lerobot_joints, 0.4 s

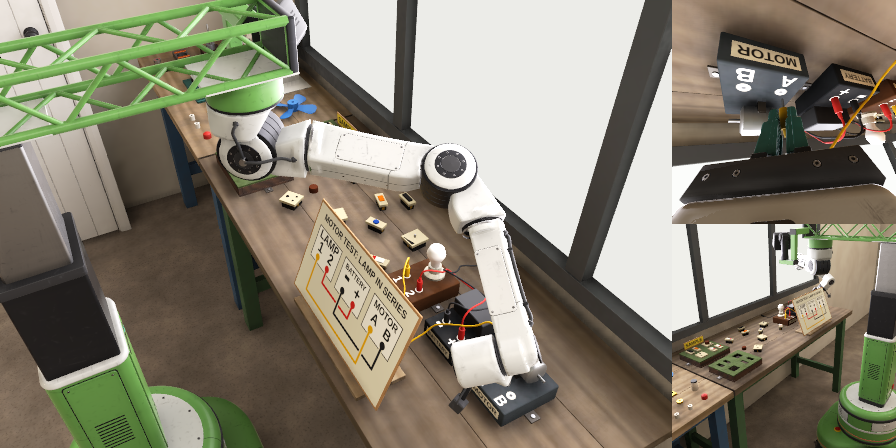R joints 35 88 118 74 -71 -95 -144, 631 -426 96, 56 33 -76, -51 86 0, 12. Torso joints 469. Base. Camera 57 -937 1060, 33 70 -64, 89 -45 -3
{"j1.pos": 34.9, "j2.pos": 88.1, "j3.pos": 118.0, "j4.pos": 74.5, "j5.pos": -70.6, "j6.pos": -94.6, "j7.pos": -144.1, "grip.pos": 13, "t1.pos": 469.5, "forward.pos": 0.0, "left.pos": 0.0, "turn_left.pos": 0.0}

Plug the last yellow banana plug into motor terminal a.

{"j1.pos": 36.0, "j2.pos": 85.8, "j3.pos": 119.3, "j4.pos": 71.9, "j5.pos": -69.5, "j6.pos": -92.7, "j7.pos": -144.2, "grip.pos": 0, "t1.pos": 475.7, "forward.pos": 0.0, "left.pos": 0.0, "turn_left.pos": 0.0}
